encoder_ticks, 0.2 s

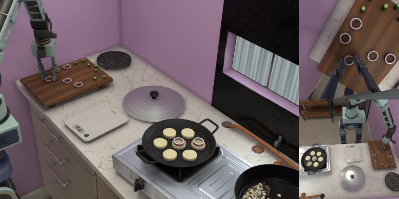R joints -29 43 18 103 -22 33 11, 408 352 72, 5 5 -100, 75 -67 0, 38. Torso joints 445. Base. Camera -231 -1235 1101, 50 65 -57, 80 -60 2
1720,2540,2254,3215,1802,2429,2178,38,445,0,0,2048

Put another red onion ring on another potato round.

1726,2522,2262,3217,1810,2445,2172,38,445,0,0,2048
